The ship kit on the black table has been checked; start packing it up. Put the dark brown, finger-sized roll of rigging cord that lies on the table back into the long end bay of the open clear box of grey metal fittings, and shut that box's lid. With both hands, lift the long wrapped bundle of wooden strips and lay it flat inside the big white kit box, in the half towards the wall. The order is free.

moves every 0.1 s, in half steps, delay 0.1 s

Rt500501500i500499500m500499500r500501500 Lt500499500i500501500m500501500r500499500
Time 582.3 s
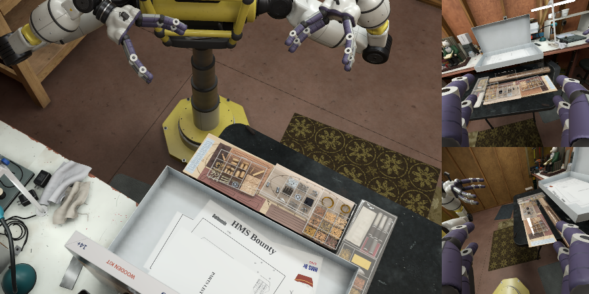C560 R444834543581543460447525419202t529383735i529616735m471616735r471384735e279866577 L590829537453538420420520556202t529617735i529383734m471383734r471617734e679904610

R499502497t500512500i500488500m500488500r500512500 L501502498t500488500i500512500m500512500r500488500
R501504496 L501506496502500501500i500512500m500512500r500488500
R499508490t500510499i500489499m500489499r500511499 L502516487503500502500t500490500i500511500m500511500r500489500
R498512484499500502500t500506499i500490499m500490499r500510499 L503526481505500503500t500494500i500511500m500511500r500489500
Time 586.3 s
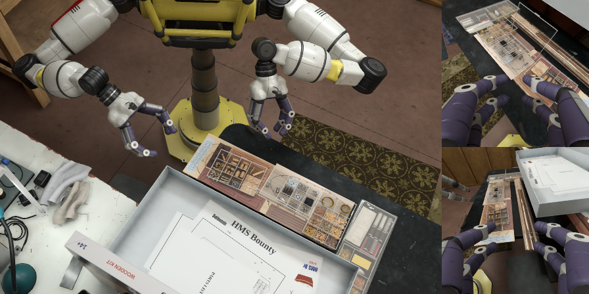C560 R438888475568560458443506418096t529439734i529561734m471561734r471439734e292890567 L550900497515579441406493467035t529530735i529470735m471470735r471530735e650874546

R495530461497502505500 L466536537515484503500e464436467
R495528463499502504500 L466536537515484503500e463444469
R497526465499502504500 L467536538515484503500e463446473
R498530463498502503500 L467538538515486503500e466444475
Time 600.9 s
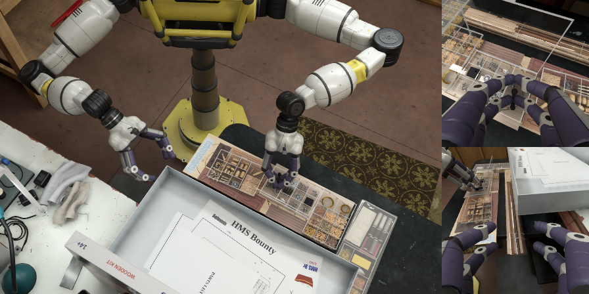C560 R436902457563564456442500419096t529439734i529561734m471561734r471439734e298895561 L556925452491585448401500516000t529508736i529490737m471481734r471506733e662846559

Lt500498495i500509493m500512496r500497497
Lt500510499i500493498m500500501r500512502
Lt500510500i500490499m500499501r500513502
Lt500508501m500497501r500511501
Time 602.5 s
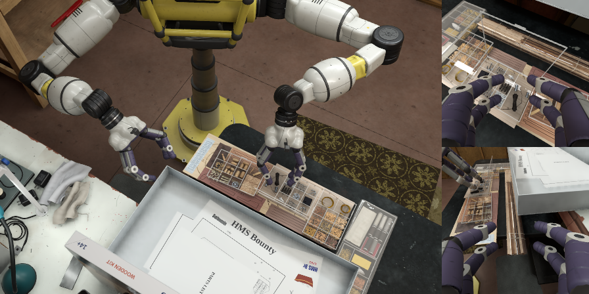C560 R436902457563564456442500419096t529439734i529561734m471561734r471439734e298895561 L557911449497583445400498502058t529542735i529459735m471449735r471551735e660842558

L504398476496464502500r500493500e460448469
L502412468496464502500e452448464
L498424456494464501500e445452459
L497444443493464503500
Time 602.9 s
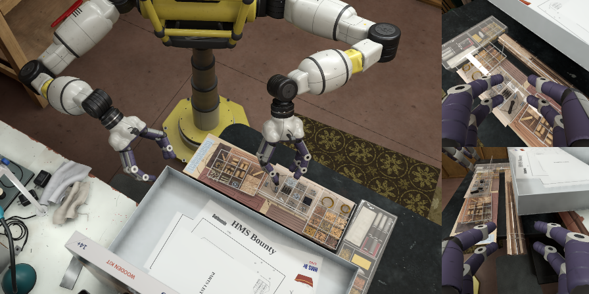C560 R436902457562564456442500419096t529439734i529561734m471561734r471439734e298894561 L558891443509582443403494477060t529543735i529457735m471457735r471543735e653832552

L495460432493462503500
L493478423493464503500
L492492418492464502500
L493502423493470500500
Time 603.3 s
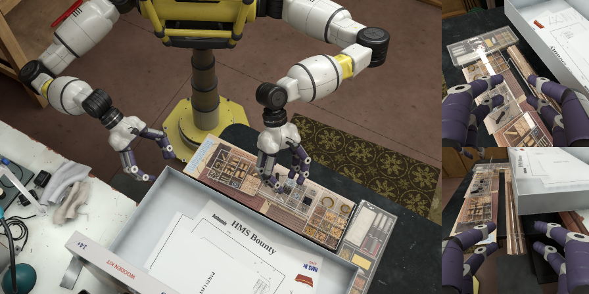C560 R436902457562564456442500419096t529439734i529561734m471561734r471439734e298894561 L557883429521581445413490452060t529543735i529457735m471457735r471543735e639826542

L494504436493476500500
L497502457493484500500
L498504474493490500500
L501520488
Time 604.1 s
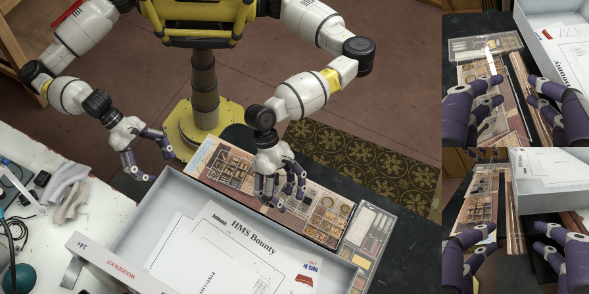C560 R436902456563564456442500419096t529439734i529561734m471561734r471439734e298894561 L556891416530579446423487438060t529543735i529457735m471457735r471543735e625828532

L508532510
L521524523
L533512534
L531498533
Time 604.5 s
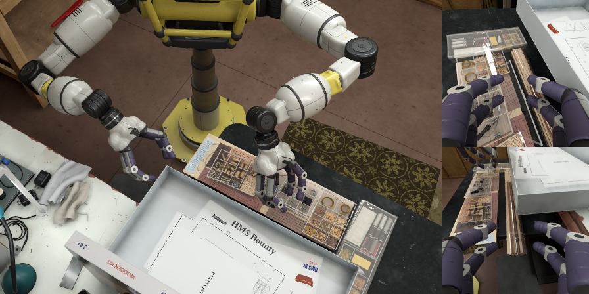C560 R436902456563564456442500419096t529439734i529561734m471561734r471439734e298894561 L559897419530578445423487438060t529543735i529457735m471457735r471543735e629831533

L524490525
L519488522
L521488523
L520492525
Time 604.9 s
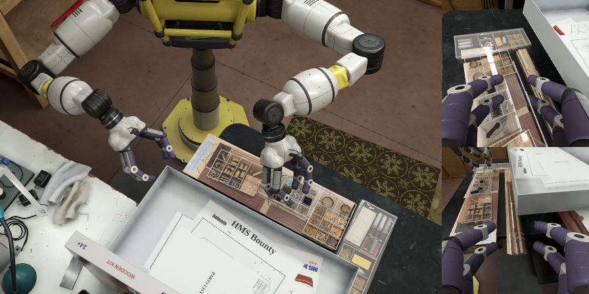C560 R436902457563564456442500419096t529439734i529561734m471561734r471439734e298894561 L565895425530578445422486438060t529543735i529457735m471457735r471543735e636831538

L522494524
L522498524
L522500524
L521504526503500502500
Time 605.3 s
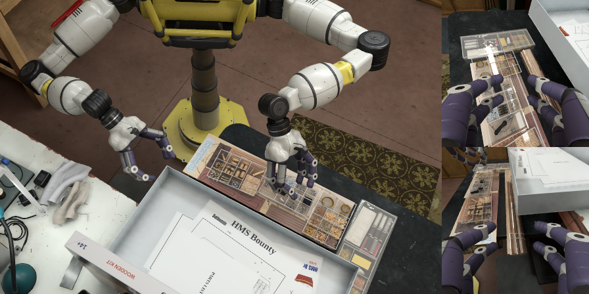C560 R436902457563564456442500419096t529439734i529561734m471561734r471439734e298895561 L569894431530578445423486438060t529543735i529457735m471457735r471543735e642831542

L520506525
L521508523
L520508525e518500517
L520510525503498502500e520496520
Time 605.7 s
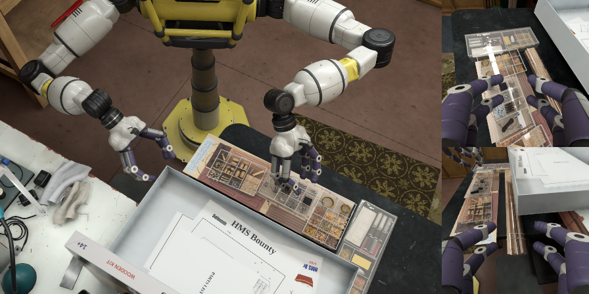C560 R436902457563564456442500419096t529439734i529561734m471561734r471439734e298895561 L574895436529579446422486438060t529543735i529457735m471457735r471543735e647833546

L517510521e519502518
L511508512
hold
hold
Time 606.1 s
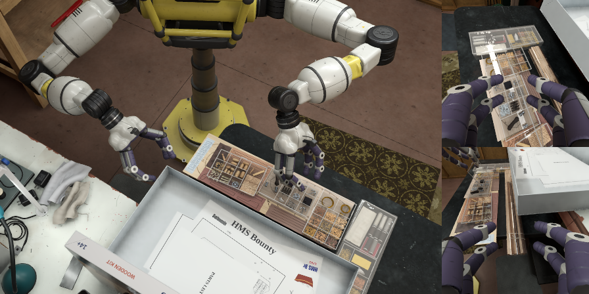C560 R436902457563564456442500419096t529439734i529561734m471561734r471439734e298894561 L577897440528580447423485438060t529543735i529457735m471457735r471543735e651833550

hold
R504508498 L511508512502500501500
R507520493501500503500 L521518526
R515536488 L527526532501502503500
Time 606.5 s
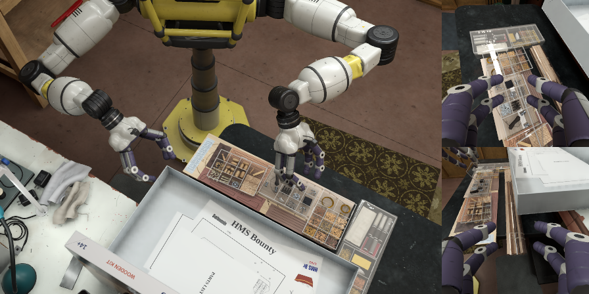C560 R436903456562564456442500419096t529439734i529561734m471561734r471439734e298895561 L578898442528580447423486438060t529543735i529457735m471457735r471543735e652833550

R520548484502500504500 L525530531
R523560484 L524534533503500502500
R522560481502500504500 L524536533503500502500
R524562482502500504500e523518487 L526542534502500504500
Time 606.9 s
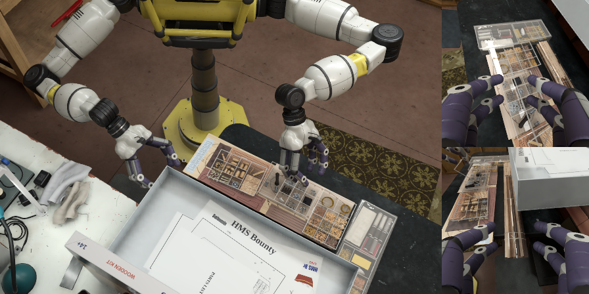C560 R440914453561567457442500418096t529439734i529561734m471561734r471439734e302898559 L583905449526581448423485438060t529543735i529457735m471457735r471543735e659837557

R529554481e524514485 L525548531502500504500
R529554481502502504500 L523556527505500503500
R528546483 L516556523
R524536485 L511552517502500504500e513516516
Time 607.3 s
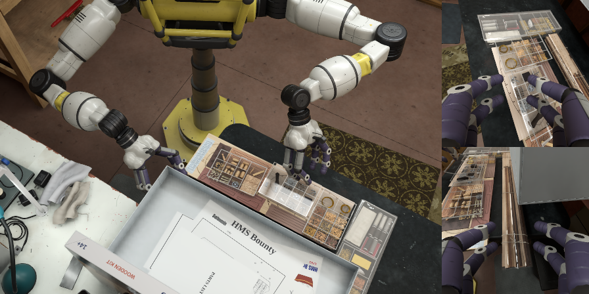C560 R446926448559569458442500418096t529439734i529561734m471561734r471439734e308902555 L588915455524582449423484438060t529543735i529457735m471457735r471543735e665843563

R521526490 L508542510
R513516492 L504528505
R508510496t500506500i500494500m500494500r500506500 L502526504503502499500
R504506498502500501500t500512500i500488500m500488500r500512500 L501530503
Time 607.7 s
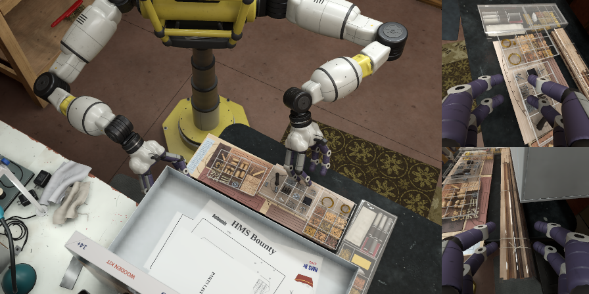C560 R450931446559569458442500418096t529439734i529560734m471561734r471439734e312905553 L589922457523583448424482438060t529543735i529457735m471457735r471544734e667846566

Rt500512500i500488500m500488500r500512500 L501528503
Rt500512500i500488500m500488500r500512500 L501528503
Rt500511500i500488500m500501500r500499500 Lr500498502
R501500498t500504499i500493498m500491498r500509498 L501526503
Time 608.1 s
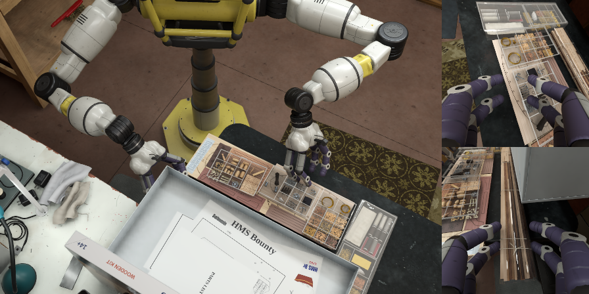C560 R450932446559570459442500418066t529455735i529546735m471551735r471449735e313905553 L589923457521582447424480438060t529543735i529457735m471457735r471544733e668847568

Rt500509496i500484495m500477494r500523494
Rt500517493i500473490m500463489r500537489
Rt500519493i500472490m500459488r500541488
Rt500511496i500483494 Lr500498503
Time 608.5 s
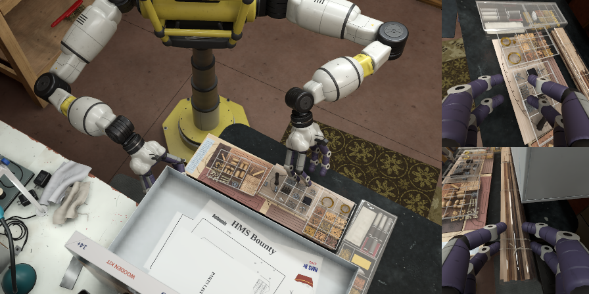C560 R450932446559570459442500418026t529471729i529522727m471550734r471450734e313905553 L589923457520583447424479438060t529543735i529457735m471457735r471543734e669847568

Rt500503499i500495499 L502526501
Rt500499501i500502502m500462489r500539489
R497496501t500497502i500505503m500465490r500536490 L502518501t500504500i500496500m500497500r500502502
R492490504t500496502i500506503m500467491r500534491 L502498501r500503502
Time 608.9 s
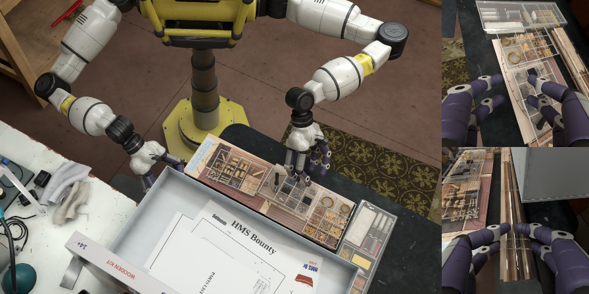C560 R450932446559570459442500418011t529477727i529513725m471550734r471450734e313905553 L589923457520583447424479439060t529543735i529457735m471457735r471543735e669847568

R485478512501500503500t500496502i500506502m500469492r500532492 L496472499504500493500m500497500r500503502
R477462523502502504500t500496502i500505502m500470493r500530493 L486444496501498498500r500502501e487470487
R477444538506504506500t500498501i500503501r500531493 L469434496496498507500r500501499
R490432556508508506500t500500499i500500499m500468492r500532492 L447452496491496518500r500500498
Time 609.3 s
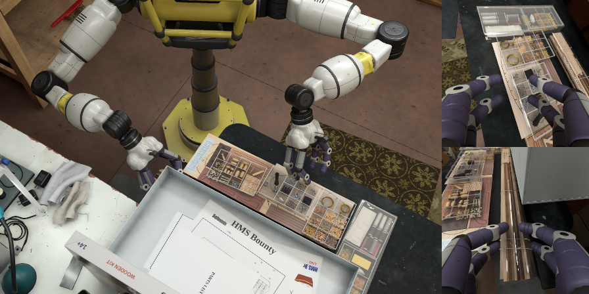C560 R447926450557571459441500419023t529472730i529520728m471550734r471450734e310903554 L587915457520583448424479438067t529546735i529454735m471454735r471547737e668845567

R509424563511510505500t500501499i500499499e497448483 L432476494488494526500
R524430566515512503500t500502499i500498499m500467491r500534491 L428486493486494529500
R526436558517512499500t500503499i500495499m500463490r500537490 L422486494483494529500
R528452548518512495500t500504499i500495498m500462489r500538489 L421488496482494531500
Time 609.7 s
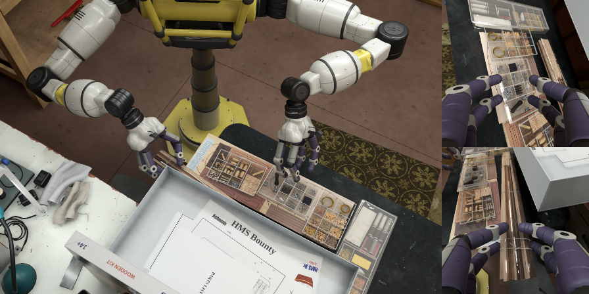C560 R448911463552575459434505425020t529473729i529519727m471550734r471450734e309894552 L572909455507580441433460437067t529547735i529454735m471454735r471546735e667844566

R527462535517510492500t500502499m500463489 L422488494483496532500
R529468529517510489500t500499500i500501500m500465490r500536490 L422488494483496532500e503514499
R528468526516510487500t500497501i500504502m500467491r500533491 L425486494481496533500e498516496
R528466526516512487500t500496501i500505502m500469492r500531492 L422488494481496533500e497522493
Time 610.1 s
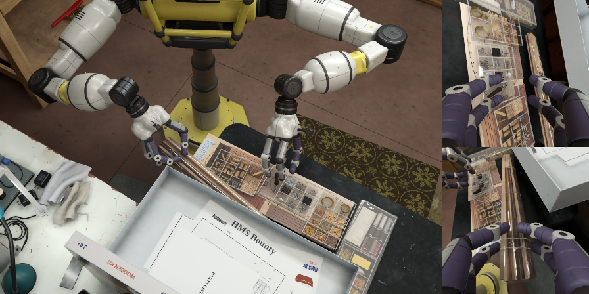C560 R455903471553576464429518432015t529475728i529516725m471550734r471450734e313890547 L555906453494573432448439440067t529547735i529454735m471454735r471547735e666847564

R526466522515512488500t500498501m500468492r500532492 L424490495483496532500
R529464522517510489500t500501500i500499500m500466491r500534491 L421490496483496532500
R527462518514510490500t500504499i500495498m500463489r500538489 L422488491482496531500
R523468515514510490500m500462489 L422492491482496531500e485534476
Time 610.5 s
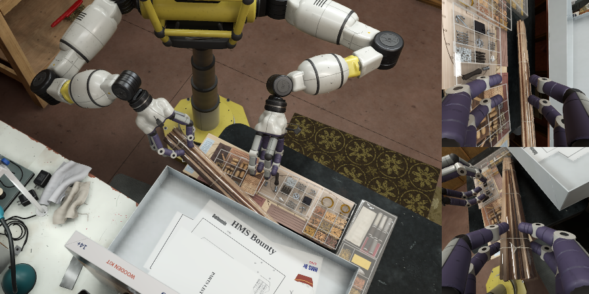C560 R461896476557576467425531442020t529473729i529519727m471550734r471450734e317889544 L538903452482561423466423446067t529547735i529453735m471454735r471547735e663852560

R518476512510508492500t500501499i500498499m500463490r500537490e505496496 L429500484484498528500e480534472
R513480506506506494500t500498501i500502501m500466491r500534491e507494493 L438510471487498523500e475538469
R507490504t500496501i500505502m500468492r500532492e503498495 L450526455490500515500e472540467
R502496501501500498500i500505502m500469492r500531492 L465536441494500508500e469534467
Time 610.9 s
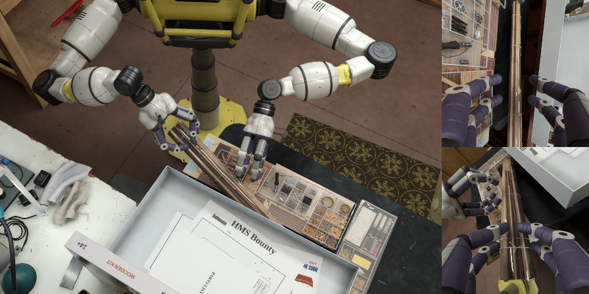C560 R464891479558576469423538449016t529474729i529516726m471550734r471450734e320887542 L523903447475550417483413453068t529547735i529453735m471454735r471547735e658858553

R500496500 L474536442e473528472
Rt500502500i500498500m500465491r500535491 L483532450e482522481
Rt500505499i500494498m500462489r500538489 L490526465e489516488
Ri500493497m500461488r500539488 L495516478e494510494
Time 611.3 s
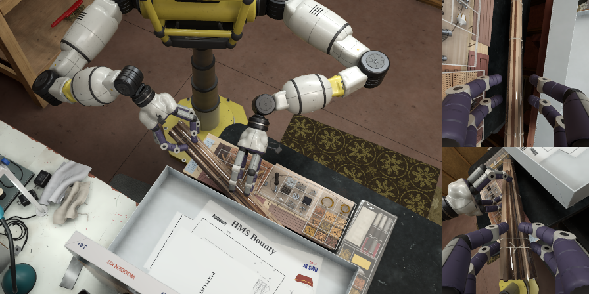C560 R464891479558576470423538448020t529473729i529519727m471550734r471450734e320886541 L518910435474548416485412454068t529547735i529453735m471453735r471547735e651864546

Rt500501500i500497499m500463490r500537490 L496510488e495510497
Rt500497501i500504502m500467492r500533492 Le500506500
Rt500494502i500509503m500471493r500529493
Rt500493502i500510503m500474494r500527494 L503506499
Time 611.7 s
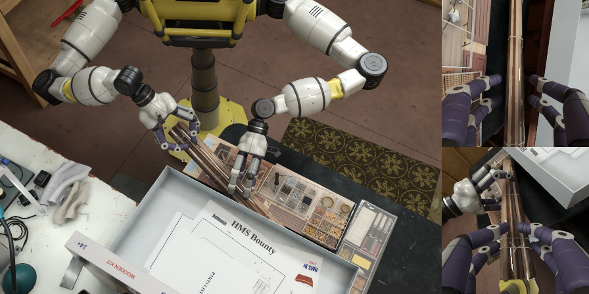C560 R464891479558576470423538448017t529474729i529517727m471550734r471450734e320886541 L517912433474548416485412455068t529547735i529453735m471453735r471547735e649865545

Rr500526494
Rt500502499i500497499m500467492r500533492
Rt500508497i500489496m500462489r500538489
Rt500508497i500489495m500460488r500540488
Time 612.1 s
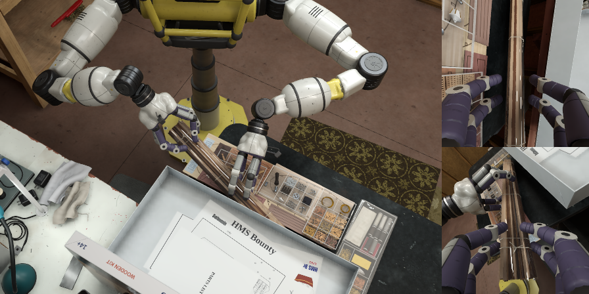C560 R464891479558575470423538448025t529471730i529522728m471550734r471450734e320887541 L517912433474548416485412455068t529547735i529453735m471453735r471547735e650866545

Ri500494497m500461488
Rt500499500i500501501m500464490r500536490 Lt500496500i500504500m500504500r500496500
Rt500496501i500506503m500467491r500533491 Lt500488500i500513500m500512500r500488500
Rt500494502i500508503m500469492r500531492 Lt500488500m500512500r500488500
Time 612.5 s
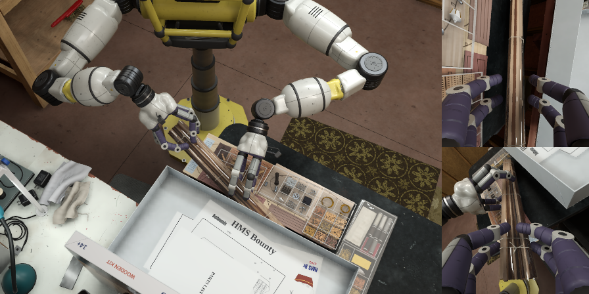C560 R464891479558575470424538448013t529476728i529515725m471550734r471450734e320887541 L517912433474548416485412455063t529544735i529456735m471456735r471544735e650866545

Rt500496502i500505502 Lt500488500i500513500m500512500r500488500
Rt500501500i500499500m500466491r500534491 Lt500498499i500503499m500502499r500498499
Rt500505498i500493497m500462489r500539489 Lt500491497i500514496m500513496r500487496
Lt500482493i500526490m500526490r500474490
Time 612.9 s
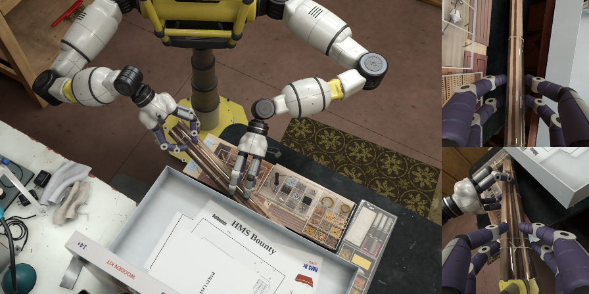C560 R464891479558575470424538448021t529473729i529519727m471550734r471450734e320887541 L517912432474548416485412455039t529533734i529468734m471467734r471533734e650866545

Rt500502500i500497499m500463490r500537490 Lt500473490i500538484m500537485r500462485
Rt500499501i500502501m500465490r500535490
R501494498499502497500t500497501i500505502m500467491r500533491 L502490501498500499500
R501488498t500496501i500507502m500470492r500530492 L503480499
R504478498496500495500t500495501i500506502m500471493r500529493 L508460498497500498500e507476504
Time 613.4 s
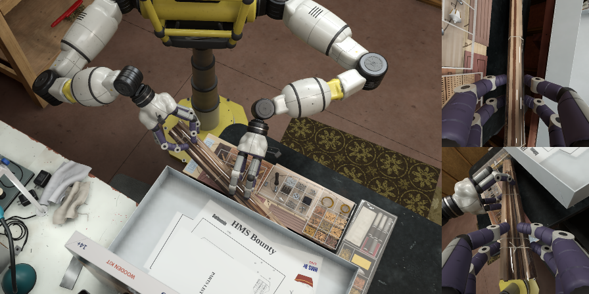C560 R465890478559575470424539448016t529475729i529516726m471550734r471450734e320887541 L517912432474547416485412455034t530529733i529470734m471470733r471530733e649866545

R509468497494498494500t500499501i500501501m500468492r500532492 L518446498493498496500e510466507
R523466501496496495500t500504498i500494498m500463489r500538489e515490488 L532442507493496496500e517472518
R538466508497496498500t500506498i500491497m500461489r500540489 L546450518497496498500e529480529
R549458513497496498500i500494498r500539489 L557450523497496498500e540482538
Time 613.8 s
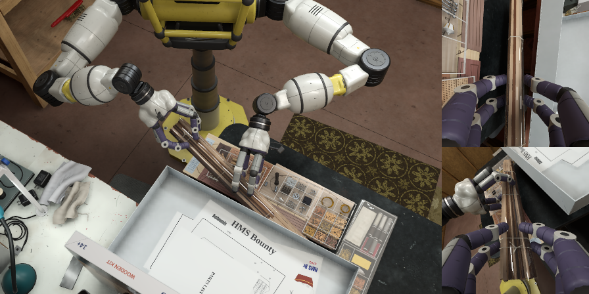C560 R467885478562572469426540446021t529473729i529519727m471550734r471450734e322886540 L521903433477546414483411457034t529529733i529470734m471470733r471530733e652861546

R551464517498496499500t500500501i500499500m500463490r500537490 L559456530498496499500
R547454509498496496500t500497501i500504502m500466491r500534491 L556446520497494501500
R541446508t500495502i500507503m500469492r500531492 L547438516498496499500e527468535
R531432504t500494502i500509503m500472493r500528493 L535422509e520464528
